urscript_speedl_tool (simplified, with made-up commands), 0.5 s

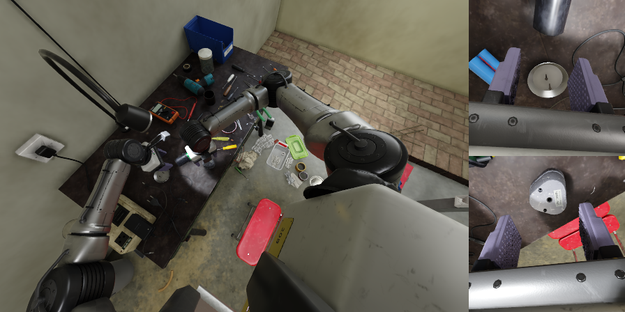R -118 589 225, -1 100 0, 86 1 52, 65. L -283 593 210, 26 95 16, 53 0 -85, 54. Camera 680, 0 93 36, 100 0 0

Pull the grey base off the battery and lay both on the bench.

right: speedl(in_tool([0.000, -0.001, -0.022, 0.00, 0.00, 0.00]), a=5)
right: rq_move(79)
left: speedl(in_tool([-0.015, 0.000, -0.020, 0.00, 0.00, 0.00]), a=5)
left: rq_move(109)
